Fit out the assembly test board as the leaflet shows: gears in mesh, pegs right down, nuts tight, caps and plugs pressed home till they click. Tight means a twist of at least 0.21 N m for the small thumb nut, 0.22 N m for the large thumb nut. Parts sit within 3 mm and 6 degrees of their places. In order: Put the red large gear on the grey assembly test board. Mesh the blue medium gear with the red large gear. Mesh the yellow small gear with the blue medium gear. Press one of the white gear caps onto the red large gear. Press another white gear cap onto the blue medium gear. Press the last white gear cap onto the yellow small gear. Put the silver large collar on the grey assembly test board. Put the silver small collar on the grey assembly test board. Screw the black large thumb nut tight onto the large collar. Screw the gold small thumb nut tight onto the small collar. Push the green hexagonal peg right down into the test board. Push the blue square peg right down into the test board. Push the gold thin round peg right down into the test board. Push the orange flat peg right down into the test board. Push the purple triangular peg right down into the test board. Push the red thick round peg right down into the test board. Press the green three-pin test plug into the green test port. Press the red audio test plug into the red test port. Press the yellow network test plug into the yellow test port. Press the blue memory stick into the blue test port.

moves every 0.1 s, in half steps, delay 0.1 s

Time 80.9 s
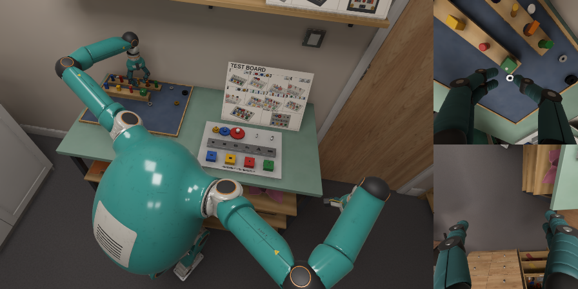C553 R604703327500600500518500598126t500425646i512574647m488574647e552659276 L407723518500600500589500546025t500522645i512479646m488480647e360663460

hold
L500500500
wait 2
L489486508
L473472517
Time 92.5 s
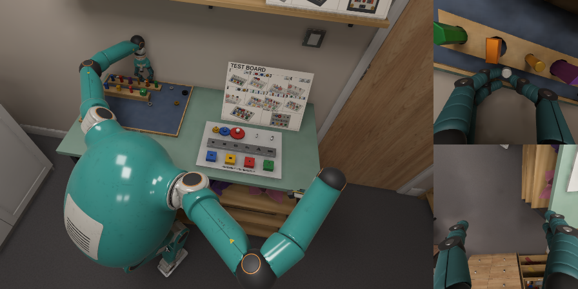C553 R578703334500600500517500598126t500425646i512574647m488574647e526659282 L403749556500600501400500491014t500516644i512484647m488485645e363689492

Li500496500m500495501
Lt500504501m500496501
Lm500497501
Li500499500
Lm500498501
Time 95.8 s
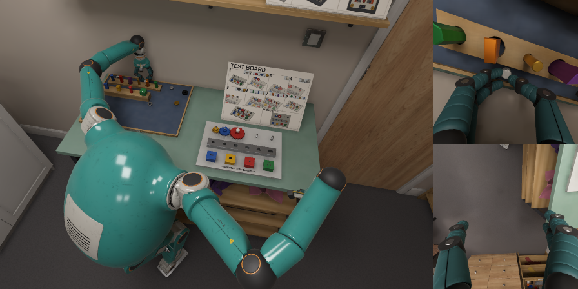C553 R578703334500600500517500598126t500425646i512574647m488574647e526659282 L403748556499600501400499491008t500513644i512486646m488489645e363689492

Lt500501500i500501500
Lt500502500i500499500m500498500
Lt500503500i500497500m500497500
Lt500504500i500496500m500495500
Lt500507501i500494500m500495501
Lt500506501m500495501
Lm500494502
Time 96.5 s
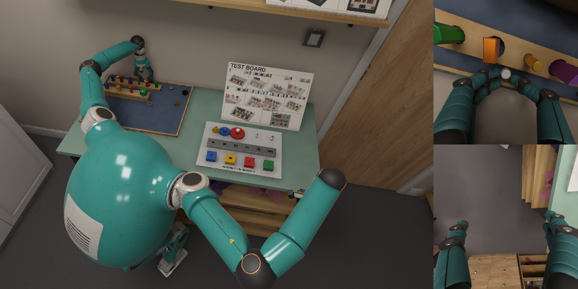C553 R578703334500600500517500598126t500425646i512574647m488574647e526659282 L403749556499600501400499491016t500517644i512482646m488485645e363689492

Lm500493502
Lm500493501
Lm500493501
Lm500494501
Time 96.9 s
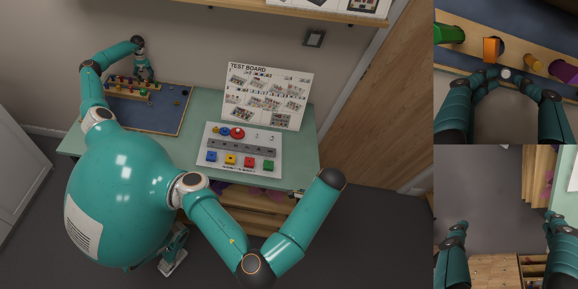C553 R578703334500600500517500598126t500425646i512574647m488574647e526659282 L403748556499600501400499491024t500521645i512480646m488481646e363689492

Lm500495502
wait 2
L503502499500510500500m500496502
L503502499500516500500
L501502498500512500500
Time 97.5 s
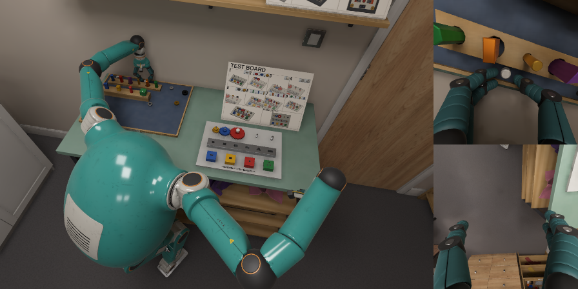C553 R578703334500600500517500598126t500425646i512574647m488574647e526659282 L403748556499600501400500493025t500521645i512479646m488479647e363689492

hold
hold
Lm500497501
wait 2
Lt500496500i500504500m500505500
Lm500506499
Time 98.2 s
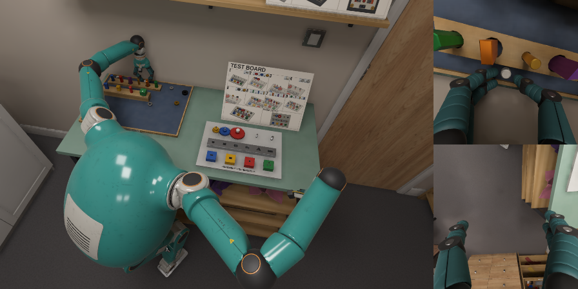C553 R578703334500600500517500598126t500425646i512574647m488574647e526659282 L403748556500600502400500499025t500521645i512480646m488479647e362689492

Lt500496500i500504500m500506499
Lt500500501i500499500m500502499
Lt500497499i500502499m500503499
Lt500493497i500505498m500506498
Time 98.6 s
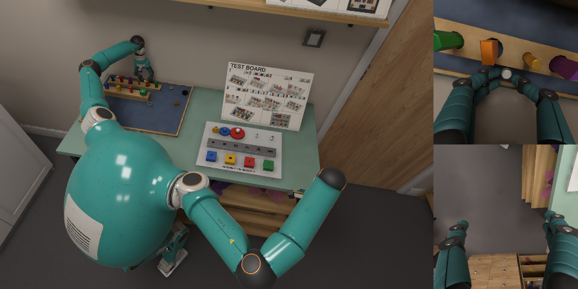C553 R578703334500600500517500598126t500425646i512574647m488574647e526659282 L403748556500600502400500499017t500517645i512483646m488483646e363689492

Lt500489496i500508498m500509498
Lt500492497m500507498
Lt500499500i500503500m500501500
Li500504500
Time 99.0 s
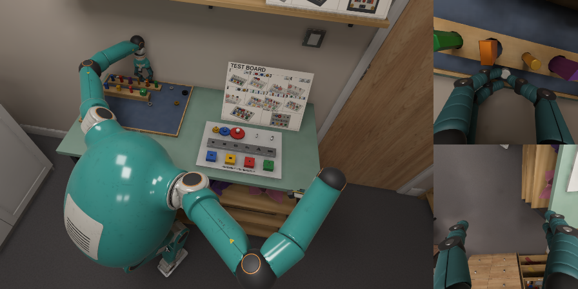C553 R578703334500600500517500598126t500425646i512574647m488574647e526659282 L403748556499600501400499499005t500510643i512486645m488491644e363689492

L503502499i500504499
L504502497
L502502496t500499500
hold
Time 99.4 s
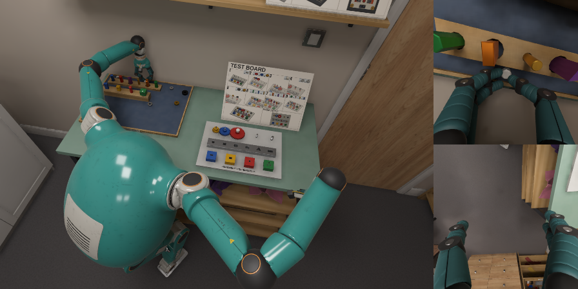C553 R578703334500600500517500598126t500425646i512574647m488574647e526659282 L403748555499600502400499499007t500512644i512487646m488489645e363689492

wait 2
Lt500499500i500501500
Lt500501500i500501500
Lt500502500i500498500m500498500
Lt500503500i500497500m500497500
Lt500504500i500496500m500495500
Lt500504500i500496500
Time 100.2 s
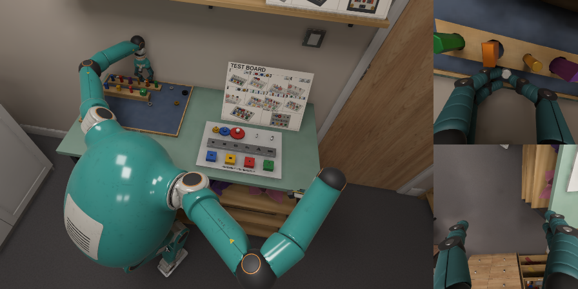C553 R578703334500600500517500598126t500425646i512574647m488574647e526659282 L403748555499600501400499499011t500514644i512485646m488487645e362689492

Lt500504500
Lt500504501i500498500m500497501
Li500498500m500496501
Lt500503501
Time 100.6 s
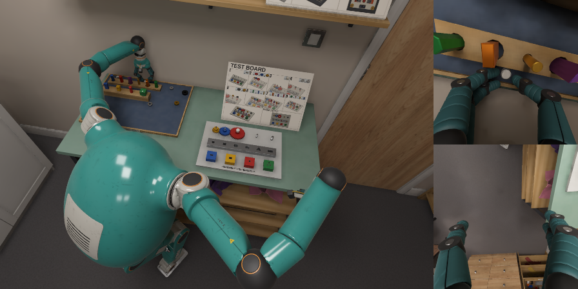C553 R578703334500600500517500598126t500425646i512574647m488574647e526659282 L403749555499600501400499499020t500519644i512481646m488483645e362689492

Lt500502501m500497501
Lm500497502
hold
L499500497500498500500m500497501
L499500493499494502500
L498502492497490501500m500497501
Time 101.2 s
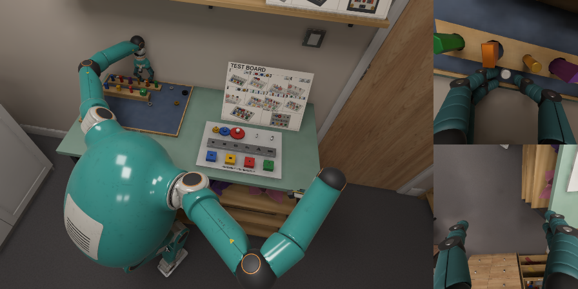C553 R578703334500600500517500598126t500425646i512574647m488574647e526659282 L403748555499600502400499497024t500521645i512480646m488480646e362689492

L498504495498492499500
L496506498500496500500
L498508499
hold
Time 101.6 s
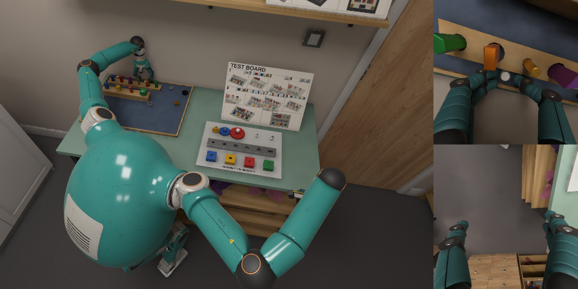C553 R578703334500600500517500598126t500425646i512574647m488574647e526659282 L403748554500600501400500493025t500521645i512480646m488479647e361688492

L498508499m500499500
hold
L498508499
Lm500500501
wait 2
L498494499
L498482499
L499472502m500501500
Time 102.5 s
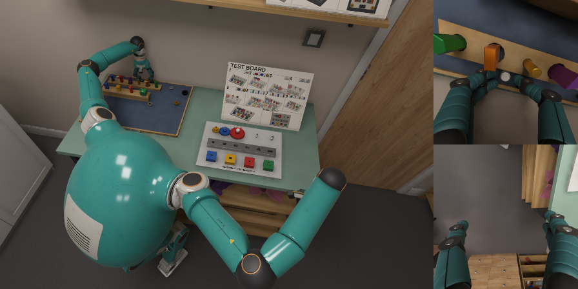C553 R578703334500600500517500598126t500425646i512574647m488574647e526659282 L403748554499600501400499493025t500521645i512480646m488479647e361688492

L500472500i500500501
L500480500
L500488500
L499494502
